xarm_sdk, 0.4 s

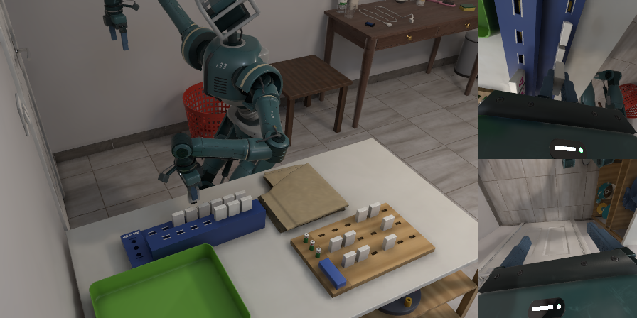R 380 -293 417, 0 0 -100, 0 100 0, 110. L 453 397 146, -12 1 -99, -14 -99 1, 15. Base. Camera 952 1389 1141, -45 -65 -61, -83 56 0
right.set_servo_cartesian([380.2, -293.3, 417.5, -180.0, 0.1, 179.9])
right.set_gripper_position(850)
left.set_servo_cartesian([453.0, 396.8, 146.1, 179.6, 6.9, -8.0])
left.set_gripper_position(116)
base.move(0.0, 0.0, 0.0)

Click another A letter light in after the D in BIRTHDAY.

right.set_servo_cartesian([380.9, -293.2, 417.1, -180.0, 0.0, 179.9])
left.set_servo_cartesian([453.4, 396.8, 145.8, 179.6, 6.9, -8.0])
left.set_gripper_position(7)
base.move(89.6, -13.7, -0.1)
